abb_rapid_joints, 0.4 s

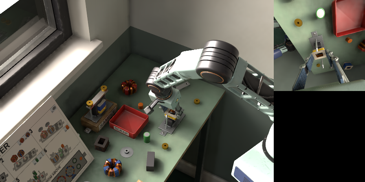R joints -60 42 -39 114 6 34 92, 457 111 834, 13 -35 -93, 94 35 0, 49. Torso joints 326. Camera -369 867 2120, 56 -40 -72, -61 -80 -3
MoveAbsJ [-59.9,42.3,-39.4,114.1,6.3,34.0,91.8], vmax, fine, tool0;
g_MoveTo 49.3;
Set_torso [326.2];

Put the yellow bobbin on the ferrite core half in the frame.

MoveAbsJ [-59.5,43.3,-38.9,113.9,6.8,33.4,92.0], vmax, fine, tool0;
g_MoveTo 39.6;
